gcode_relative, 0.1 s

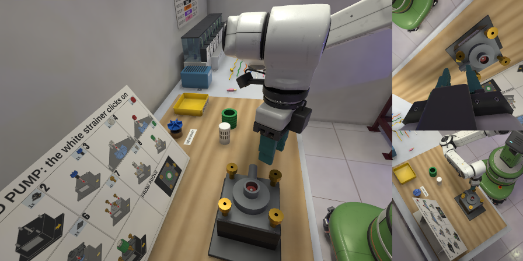R 626 132 187, 0 0 -100, 52 86 0, 39. Base. Camera 691 446 494, 23 -74 -63, -97 -21 -10

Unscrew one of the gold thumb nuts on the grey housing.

G91 G1 X-3.9 Y5.9 Z-5.5 A0.0 B0.0 C-6.3 S39.0
